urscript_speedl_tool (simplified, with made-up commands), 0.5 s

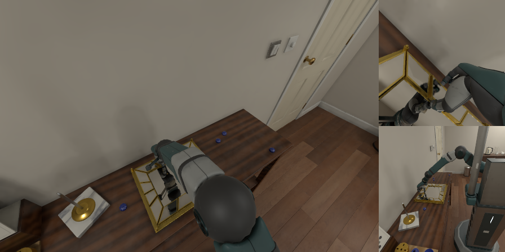R -150 685 423, 6 100 -1, -54 4 84, 27, tips 15 17 124, 15 73 125, 6 45 62. Base. Head 57 46. Camera 1514, 0 72 70, 100 0 0

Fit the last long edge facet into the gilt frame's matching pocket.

speedl(in_tool([-0.001, -0.001, 0.000, 0.00, 0.00, 0.00]), a=5)
rq_move(165)
set_thumb([-0.002, -0.034, 0.003])
set_index([-0.003, 0.032, 0.004])
set_middle([0.000, 0.000, 0.000])
set_base([0.000, 0.000, 0.000])
set_head([0.00, 0.00])
